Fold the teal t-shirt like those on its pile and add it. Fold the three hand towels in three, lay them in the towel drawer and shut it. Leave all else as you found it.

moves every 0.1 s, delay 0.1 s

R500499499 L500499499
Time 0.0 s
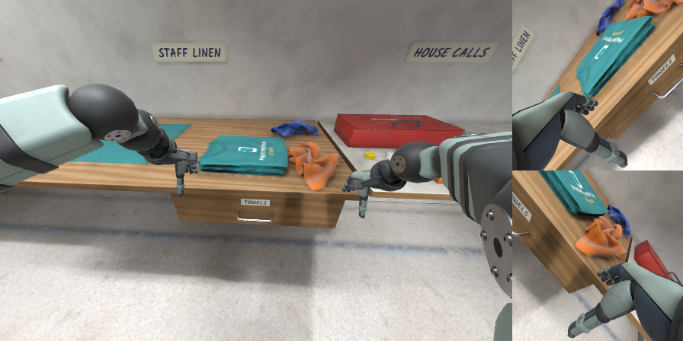C533 R567580338500600500503500600081t513490603i518589604m503590605r489590602e536513255 L455570344500600499497499400081t513510603i518411604m503411605r489410602e413524268 E502533

E510500
E534500
R501500499 E567500
E599500
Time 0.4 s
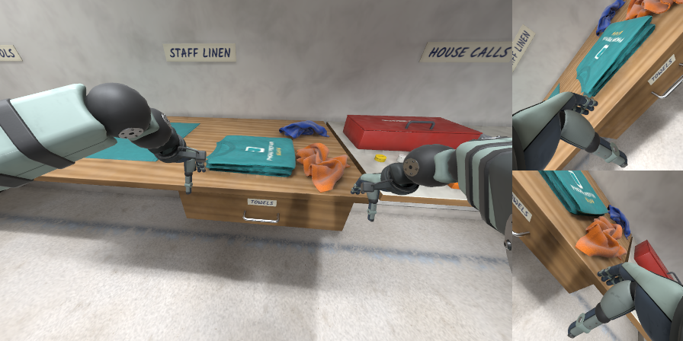C533 R575580333500600500510500599081t513490603i518589604m503590605r489590602e538513252 L463570347500600499490499401081t513510603i518411604m503411605r489410602e416524274 E506533

E621501
E628501
E619501
E594500
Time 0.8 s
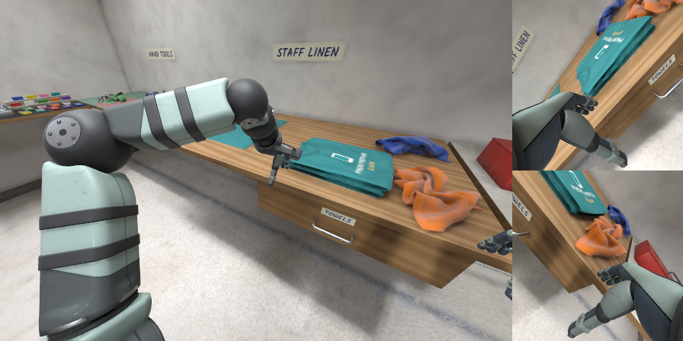C533 R617580285501600500557500582081t513490603i518589604m503590605r489590602e546512231 L525569351500600499444499417081t513510603i518411604m503411605r489410602e449524309 E535533

E558500
hold
hold
hold
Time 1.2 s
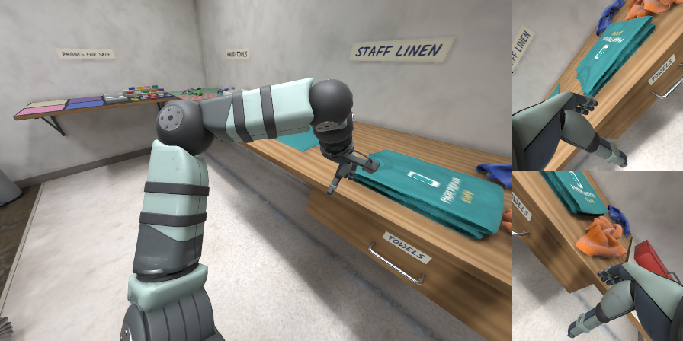C533 R628580253501600500576500565081t513490603i518589604m503590605r489590602e546512220 L556569340500600499424499435081t513510603i518411604m503411605r489410602e472524319 E550533

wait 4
L500500499
hold
Re502497502 Le501498502
hold
Re503495503 Le500496503
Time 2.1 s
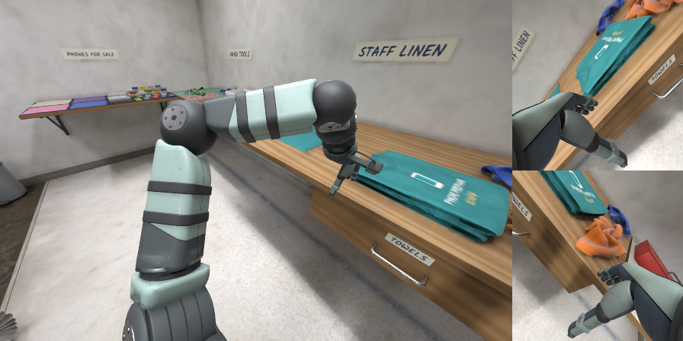C533 R628581252501600500576500565081t513490603i518589604m503590605r489590602e546513220 L557570340499600499424499435081t513510603i518411604m503411605r489410602e472525320 E550533

Re503494504 Le500495504
Re504492504 Le500494504
R499501499e504493504 Le500494504
Re504492504 Le500494504
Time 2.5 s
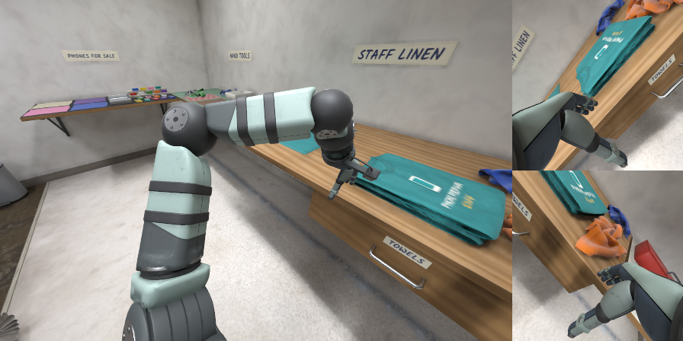C533 R628584252500600500576500565081t513490603i518589604m503590605r489590602e547513221 L557574340499600499424499435081t513510603i518411604m503411605r489410602e472526321 E550533

Re505491504 Le501493505
Re506489505 L500500499e501492506
Re506489506 Le501491506
Re507488506 Le501490506
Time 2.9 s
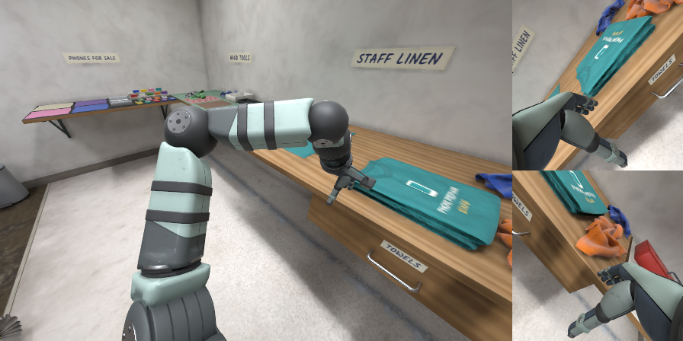C533 R628590252501600500576500565081t513490603i518589604m503590605r489590602e548514223 L557580340499600499424499435081t513510603i518411604m503411605r489410602e472528324 E550533

Re507488506 Le501489506
Re508487506 Le501489506
Re509487506 Le502489506
Re509487507 Le502488506
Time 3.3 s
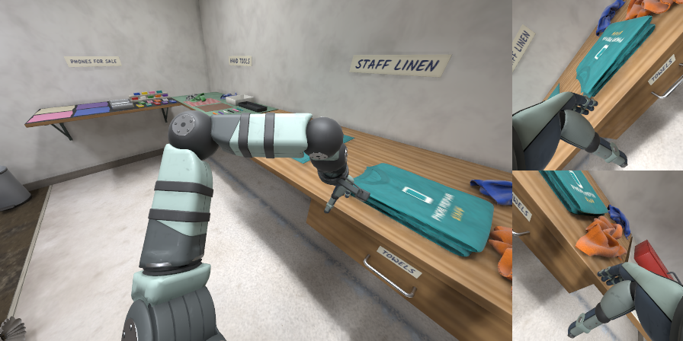C533 R628596252500600500576500565081t513490603i518589604m503590605r489590602e550516225 L557586340500600499424499435081t513510603i518411604m503411605r489410602e472530325 E550533

Re510487507 Le503488506
Re510487507 Le503488506
Re511487507 Le503488506
Re511487507 Le504488506
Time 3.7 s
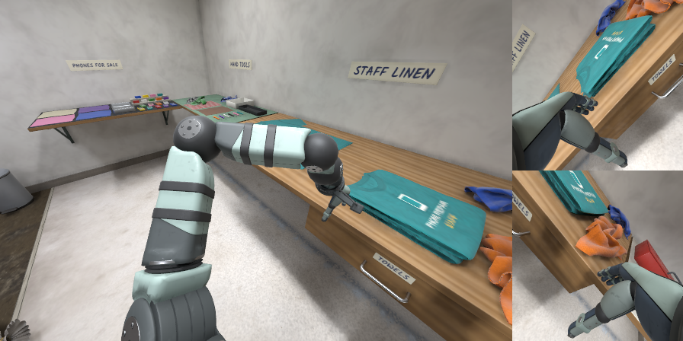C533 R628605252500600500576500565081t513490603i518589604m503590605r489590602e554518227 L557594340499600499424499435081t513510603i518411604m503411605r489410602e473533328 E550533

Re511487507 Le504488506
Re511488507 Le504488506
Re512489507 Le505488506
Re512489507 Le505488506
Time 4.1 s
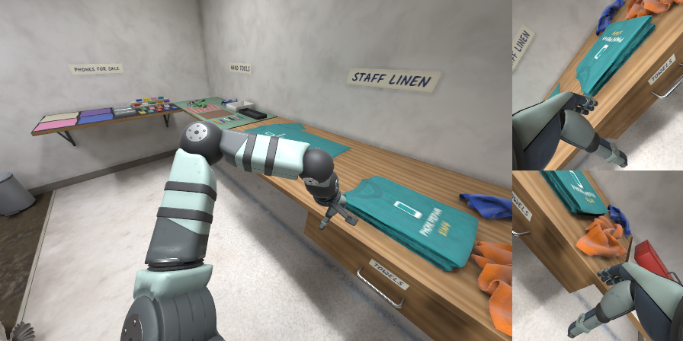C533 R628615252500600500576500565081t513490603i518589604m503590605r489590602e559521231 L557604340499600499424499435081t513510603i518411604m503411605r489410602e474536331 E550533

Re512489507 L500500499e505488505
Re512490507 Le506488505
Re512490507 Le506488505
Re512491507 Le506489505
